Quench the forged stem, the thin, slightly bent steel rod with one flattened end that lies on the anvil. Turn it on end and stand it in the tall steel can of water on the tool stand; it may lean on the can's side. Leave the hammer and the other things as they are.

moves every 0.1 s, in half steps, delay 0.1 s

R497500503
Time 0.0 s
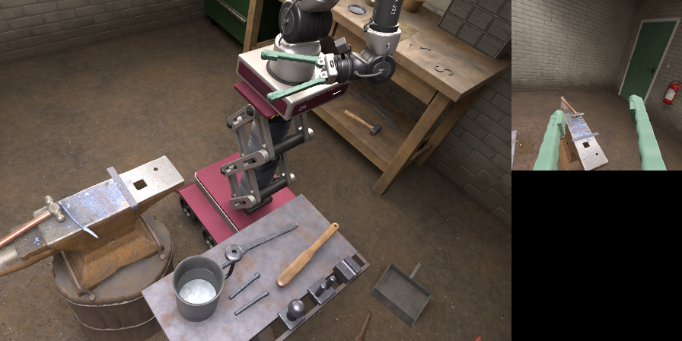C550 R524622424402518488481460590096e570530463

R488508499504498500500
R474520492511498504496
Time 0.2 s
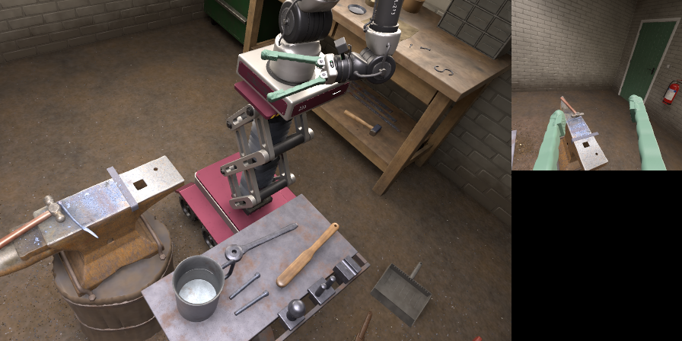C550 R523623424402518488481459589096e570530463

R456536485519496507500
R439554477526494508500
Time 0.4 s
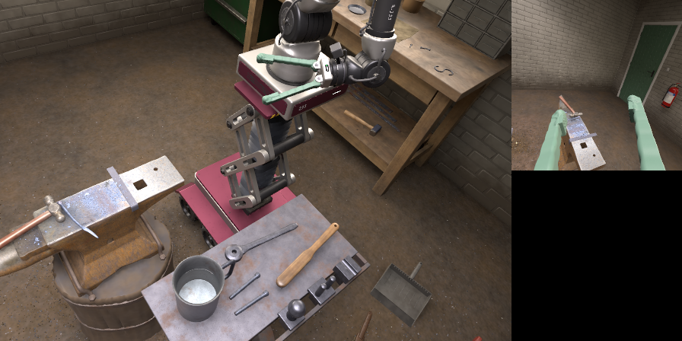C550 R520626422402517488481455587092e571531460

R429562473531494510500
R424564473533494509495
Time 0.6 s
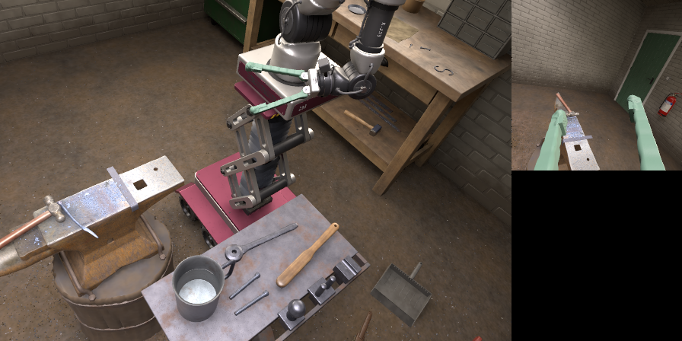C550 R513632419402514488482445581092e571536451

R423568471533492509500
R423566471533492509500
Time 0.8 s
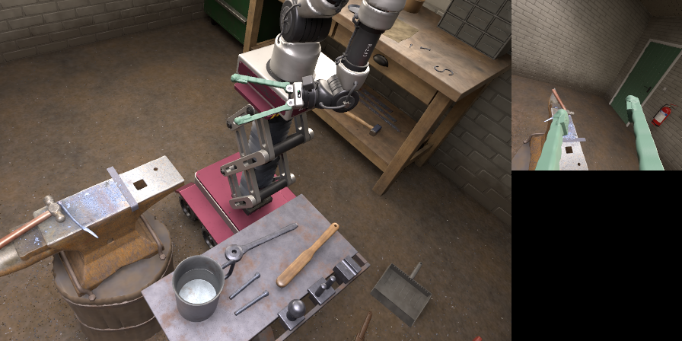C550 R505639416402512488483434573087e570543440

R423568471533492509500
R423570471535492509495
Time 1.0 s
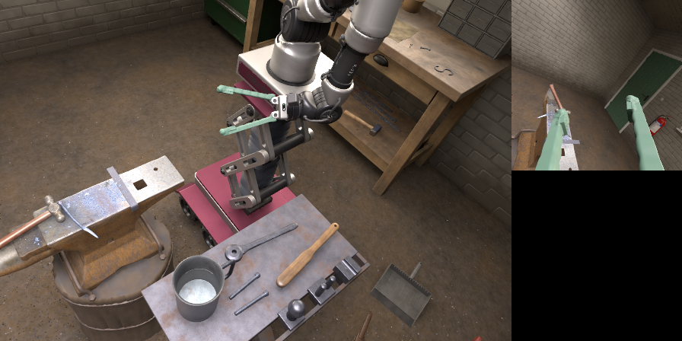C550 R497647413401510487484425564087e568552430

R423568471535490510500e473594426
R425566470533490509500e472592438
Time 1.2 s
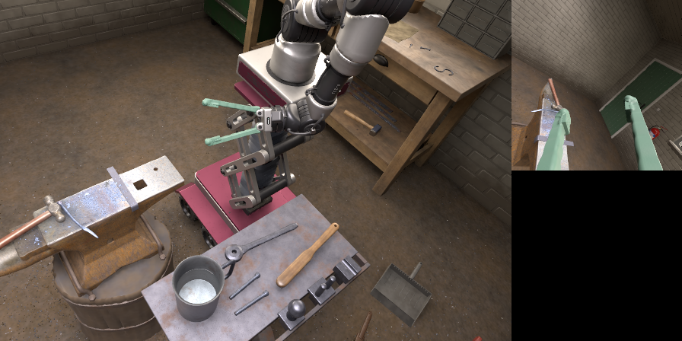C550 R488655410401508485486416552082e564561421

R425566470533492509500e472590447
R425568470533492509495
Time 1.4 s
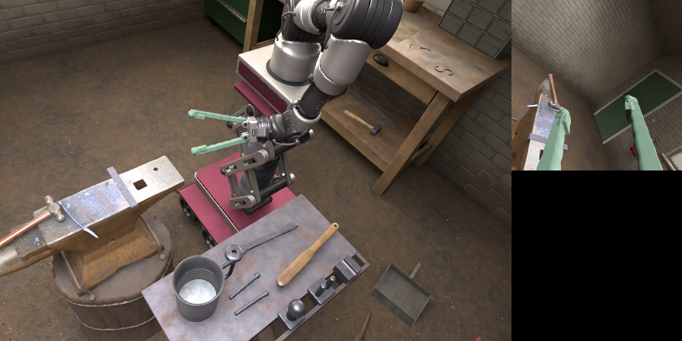C550 R480662406402506483488410541082e560571414

R422568469533492509500
R422568469534492511500
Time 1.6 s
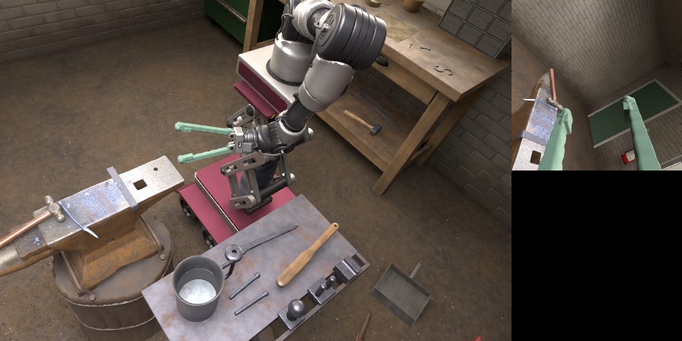C550 R472670403402504482491405529077e555580409

R425564470533490509500
R425566470535490509495
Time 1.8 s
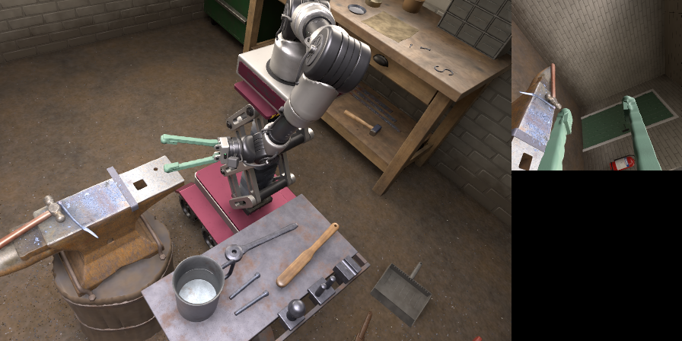C550 R464677400402502480495401516077e551591405

R427566469533492509500e473584484
R425568470533492509497
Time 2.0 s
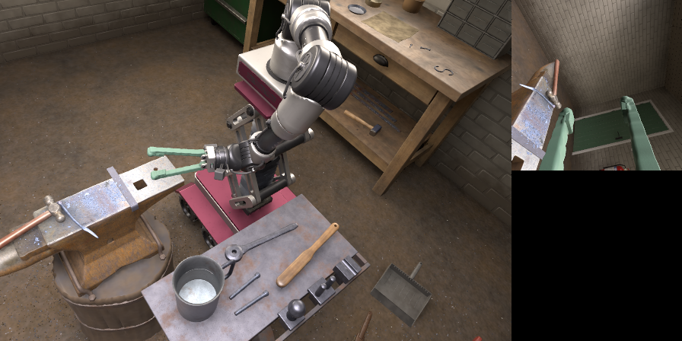C550 R456684396403501477498400503072e547600403

R424568468533492509500
R426566468535492509500
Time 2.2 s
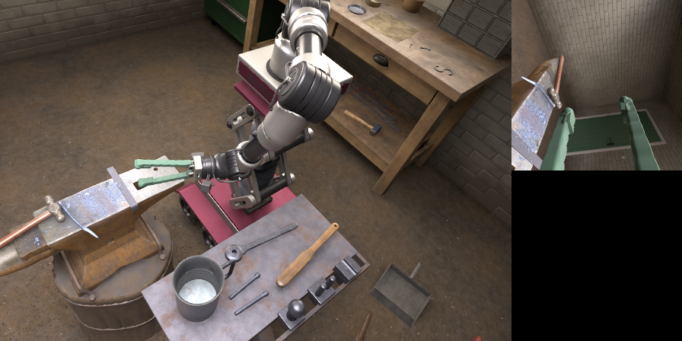C550 R448692393403500475502400491069e542610402

R428564471533492509500
R430562470532492508497e472576506
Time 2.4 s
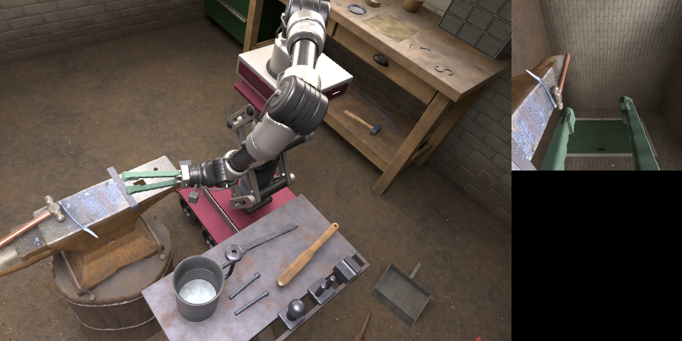C550 R440699390404500473507403478069e539619402

R440554474527494507500e477564508
R456540480520494506500e488552508
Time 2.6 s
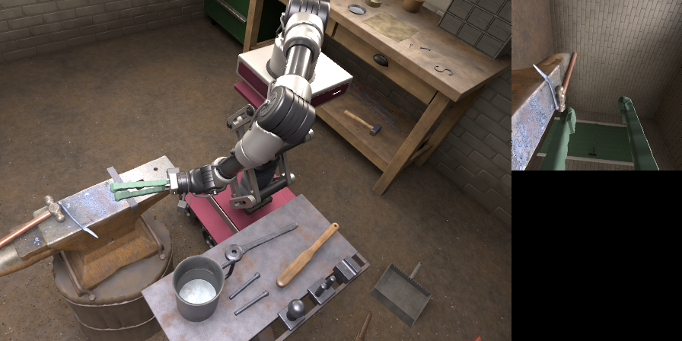C550 R432706387404500470511406467066e534628402

R475520489512496501500e497526503
R489506496
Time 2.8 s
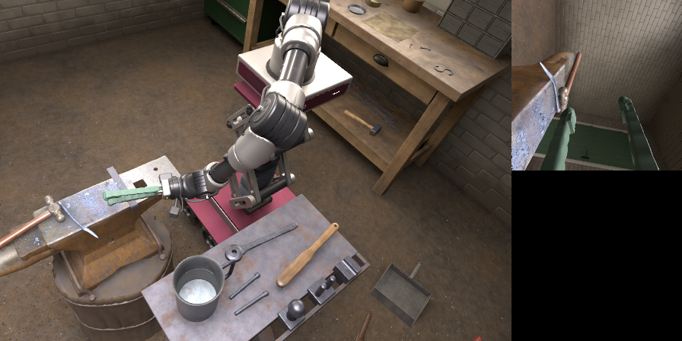C550 R428710385405499469513409461066e531634404

hold
R500498500
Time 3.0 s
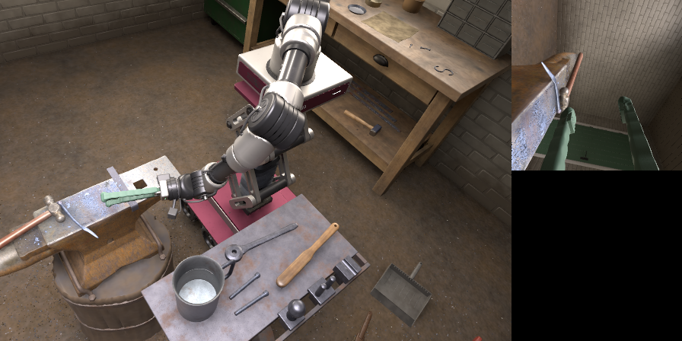C550 R428710385405500469513409460066e530635404

hold
hold
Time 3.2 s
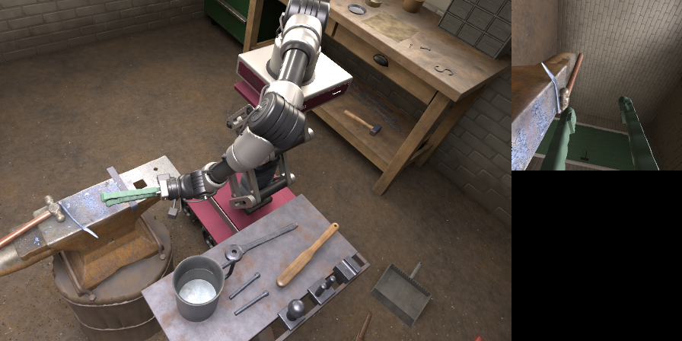C550 R428710385405500469513409460066e530634404

hold
R497498503
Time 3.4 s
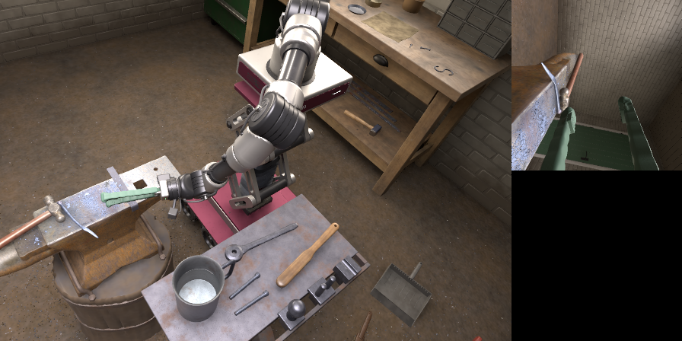C550 R428710385405501469513409460066e530634404

hold
hold
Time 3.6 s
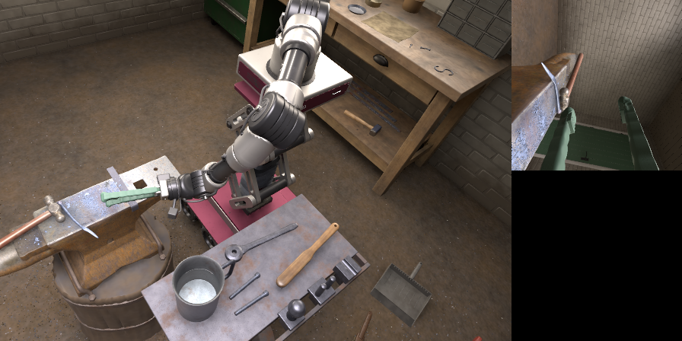C550 R428710385405501469513409460066e530634404

R498502501500500500460
R500518496500500500460
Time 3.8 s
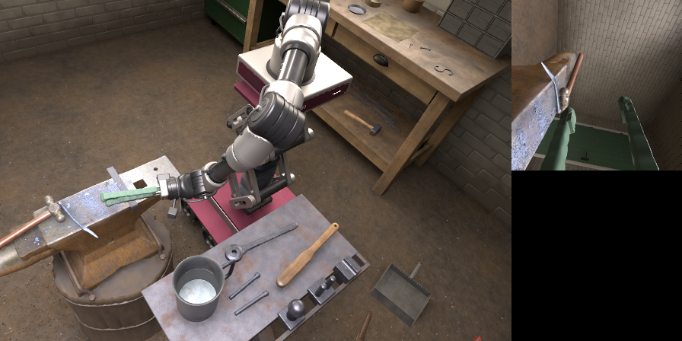C550 R428710385405501469513409460066e530634404

R500540489500500500460
R499560483501500502475
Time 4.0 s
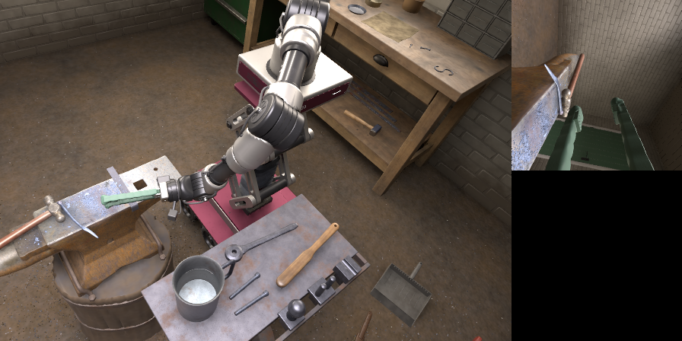C550 R428713384405501469513409460031e530636404

R500570480
R501572478e496570520
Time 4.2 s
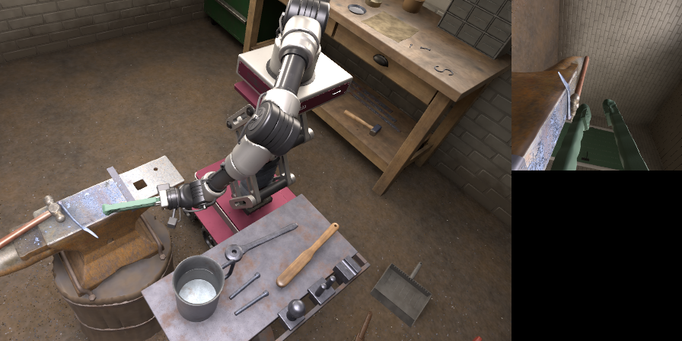C550 R428721382405500469513409460020e530642405

R498568477499498498500e488568523
R483556477
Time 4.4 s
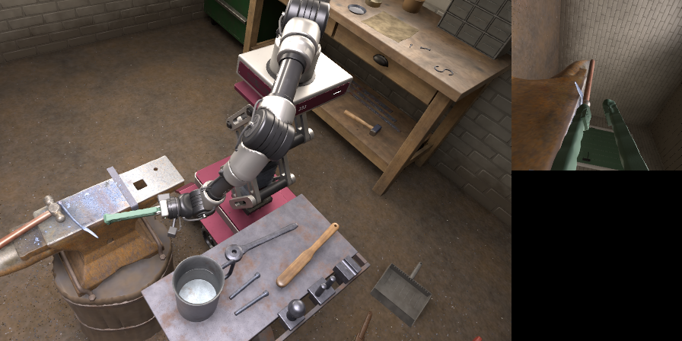C550 R428729379405499469514409460020e528650408

R468540477
R461522482
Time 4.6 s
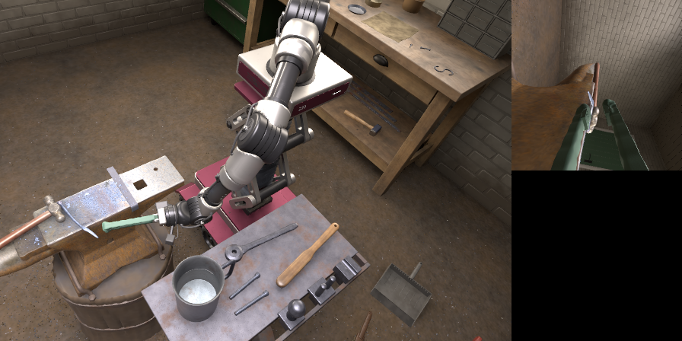C550 R425734376405499469514409460020e526656411

R464506488500498500500
R478498495
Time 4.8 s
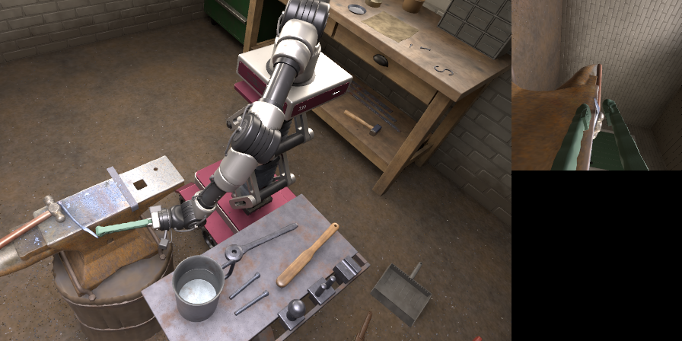C550 R421736374405499469514409460020e522661414

hold
hold
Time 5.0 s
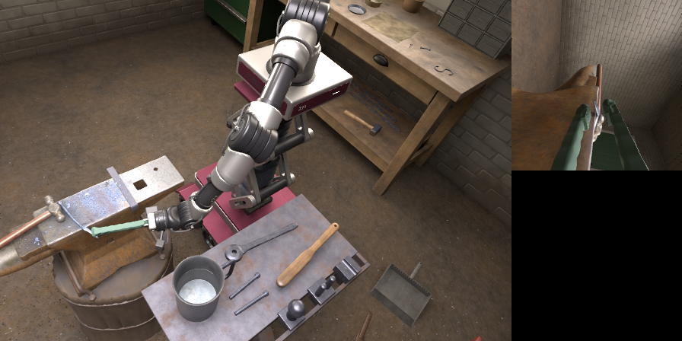C550 R420736373405499468514409460020e521662415

hold
R491500500
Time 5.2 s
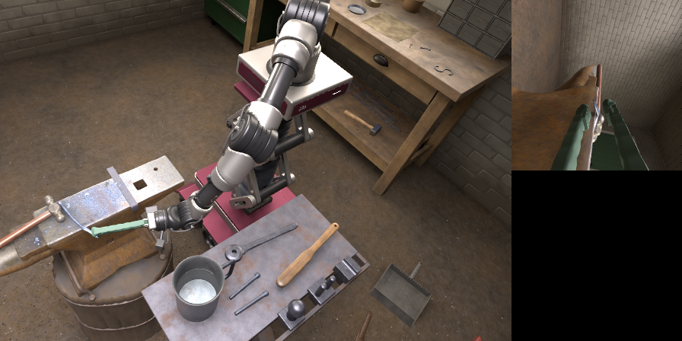C550 R420736373405499468514409460020e521662415

R483500497500500500480
R486500498
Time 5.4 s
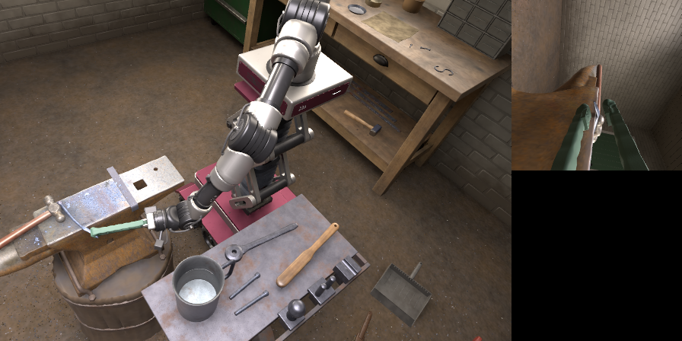C550 R418736373405499468514409460020e520662415

R496498500
hold
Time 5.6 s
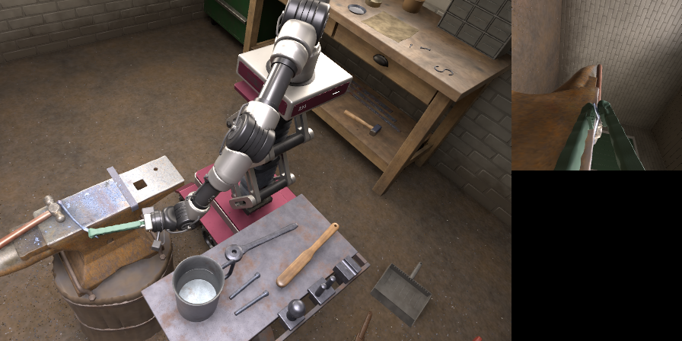C550 R417736373405499468514409460003e519663416

hold
hold
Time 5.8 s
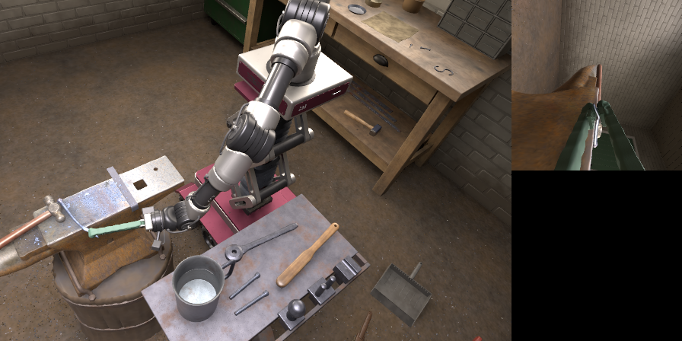C550 R417736373405499468514409460002e519663416

R502482504
R503462503499500498500
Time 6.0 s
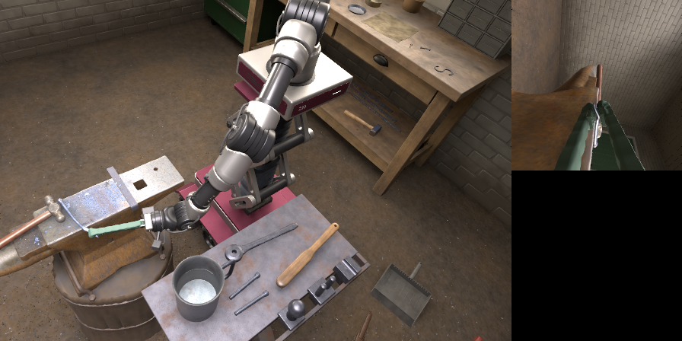C550 R417736373405499468514409460002e519663416

R508440499498500496500e522436466
R514426496495500494500e525420462
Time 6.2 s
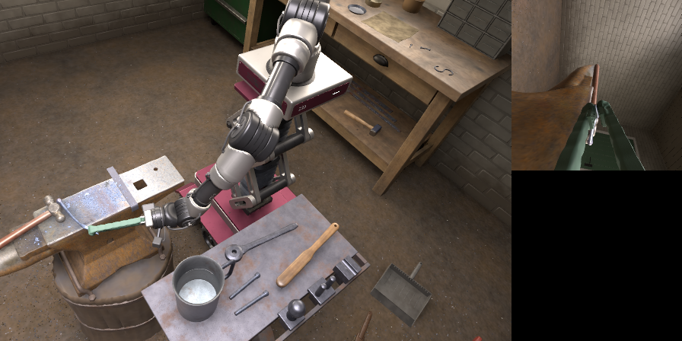C550 R418731373405501468513409460002e521658413

R525416487488500488500e537398461
R536408477483500481500e541378464
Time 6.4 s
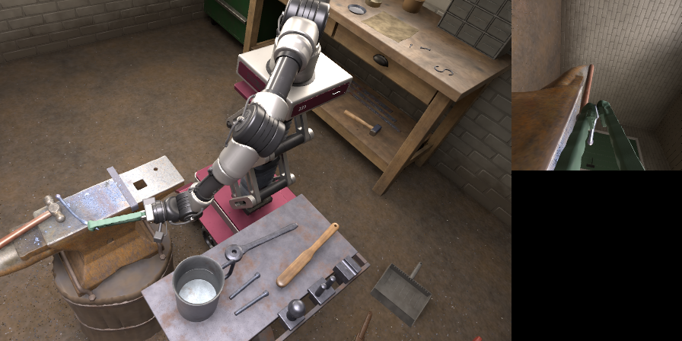C550 R420723372406503467510408463002e522649409

R542410472480500476500e538376472
R543412469477498473500
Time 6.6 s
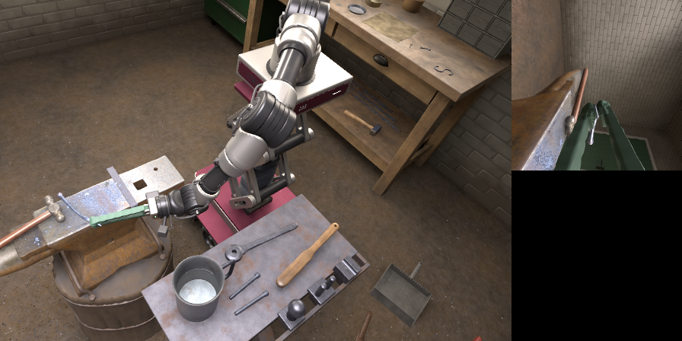C550 R425713369406509467502405469002e525635405

R544416467476498471500
R544414467476498471500e524378505
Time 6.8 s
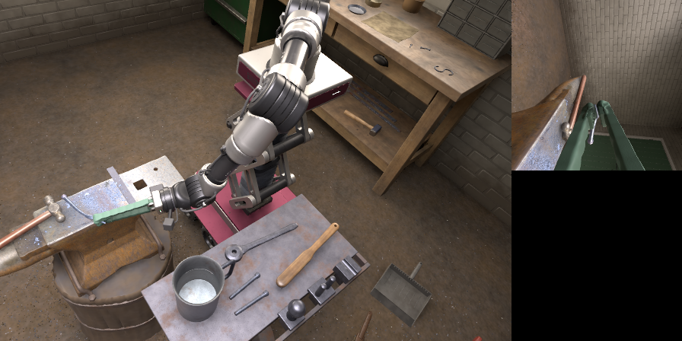C550 R430704365408516465492403478002e528621404

R544416467478498470500e517382514
R542416466478498470500e519388522
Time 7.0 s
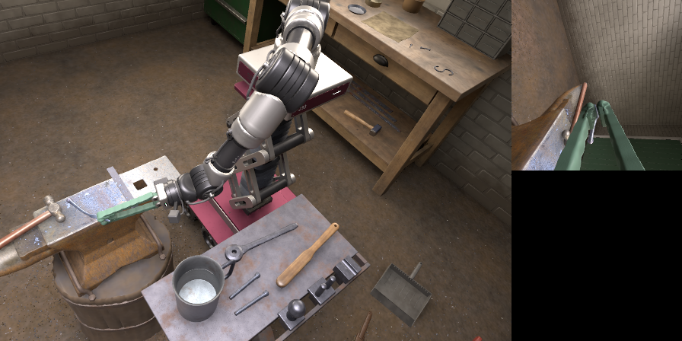C550 R435695361410523462481403486002e530606404

R542420468478498470500e519400527
R546422466480498470500e519404533
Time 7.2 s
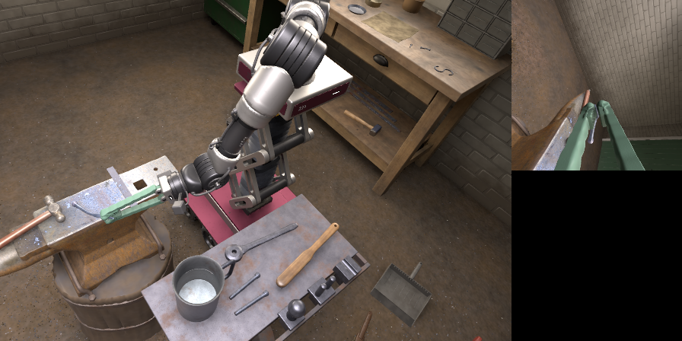C550 R440686357413530460470405494002e530592407

R546424466480498470500
R545432469482498469500
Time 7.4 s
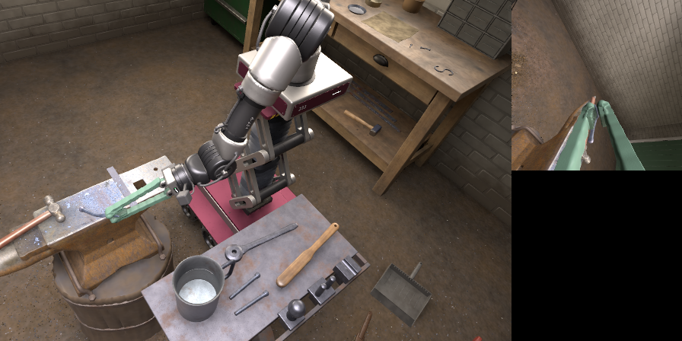C550 R445677353417536457459409501002e530580412

R546434466483498468500
R547438468484498465500
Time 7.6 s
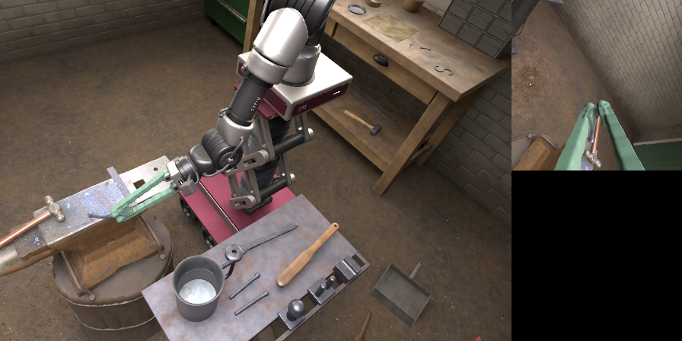C550 R451670349423543453449415507002e530570418

R547442468484498465500
R547444468484498465500
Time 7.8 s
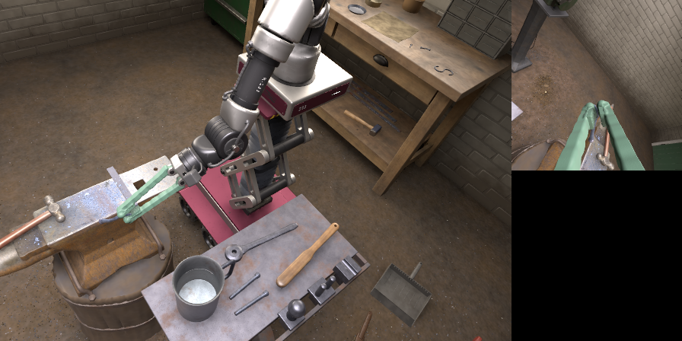C550 R456664346429549450438422512002e530562423

R548450470486498465500
R547456472489498466500
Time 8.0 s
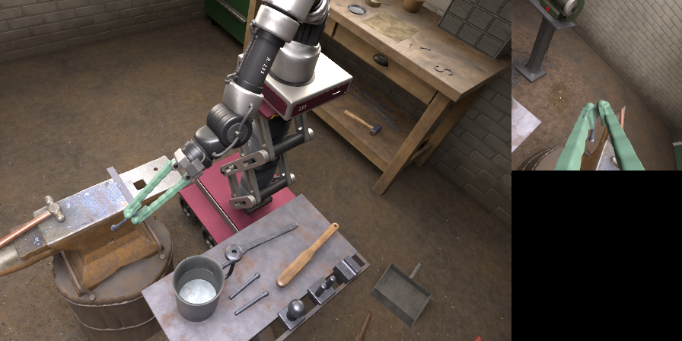C550 R461658342436555447428432516002e530555428

R545462473489498466500
R546466475491498465500
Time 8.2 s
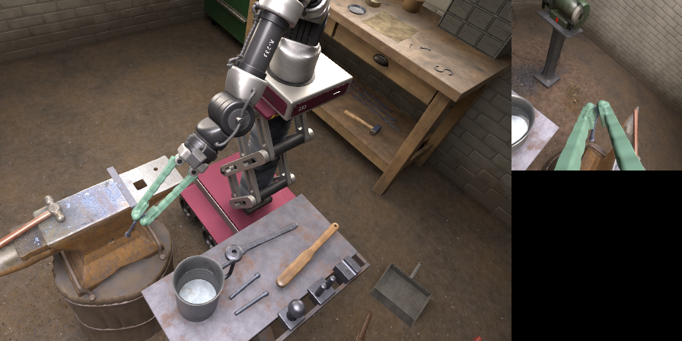C550 R467653338444561444420443518002e531551432

R548468474492498462500
R547470472490498463500
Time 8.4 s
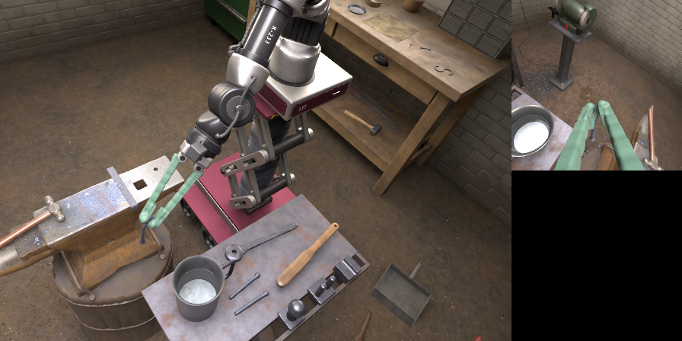C550 R472649335453566442413455519002e532548435

R543472474490498469500
R536478482493498475500
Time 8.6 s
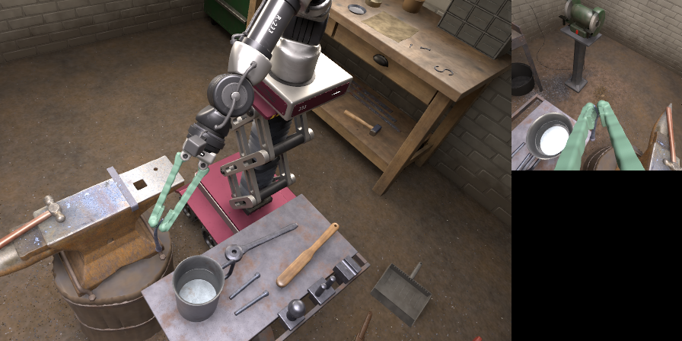C550 R477645331462570439408467520002e536547435

R527482486493498479500
R516490493495500485500
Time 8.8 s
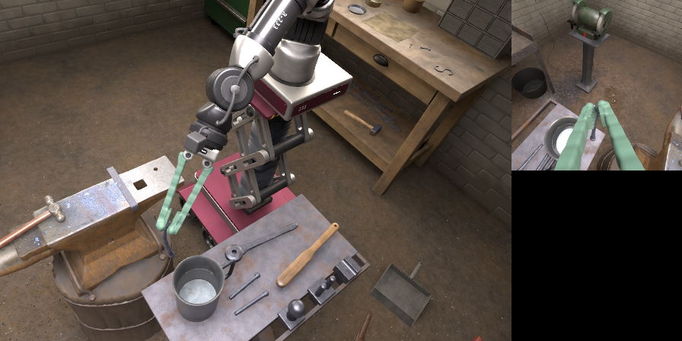C550 R482642328469571437405476520002e541547434

R504496500
hold
